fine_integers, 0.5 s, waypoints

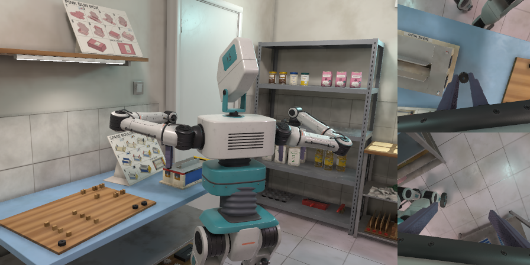R 220 -439 172, 0 0 -100, 0 -100 0, 128. L 358 230 138, 0 0 -100, -85 53 0, 25. Base. Camera -1252 620 635, 93 -32 -19, -32 -95 3
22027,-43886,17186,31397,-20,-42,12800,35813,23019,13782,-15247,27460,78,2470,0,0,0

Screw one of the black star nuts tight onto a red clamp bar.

22006,-43895,17163,31411,-21,-46,12800,40400,8678,15659,-19774,24421,54,0,-6,5,0
